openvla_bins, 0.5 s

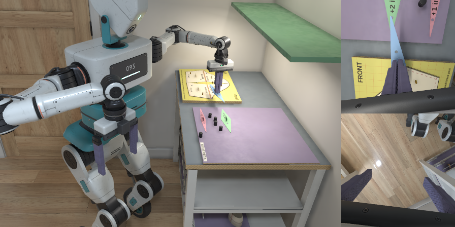R -169 150 978, -3 86 51, 62 -38 69, 128. L 252 -126 1630, -3 86 50, -97 9 -21, 1. Base. Camera 795, 3 -86 -51

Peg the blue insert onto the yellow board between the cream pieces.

128 128 128 128 128 128 255 124 101 173 130 65 92 1 128 128 128
